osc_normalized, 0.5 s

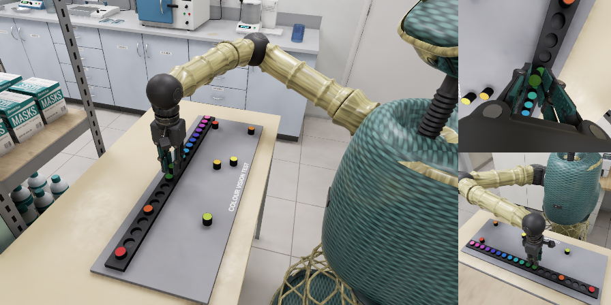R 653 67 944, 0 -1 -100, 100 7 0, 22. Camera 315 646 1486, 22 -77 -60, -95 -31 4

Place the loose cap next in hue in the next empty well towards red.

[0.055, 0.217, -0.136, 0.000, 0.000, 0.000, 1.00]
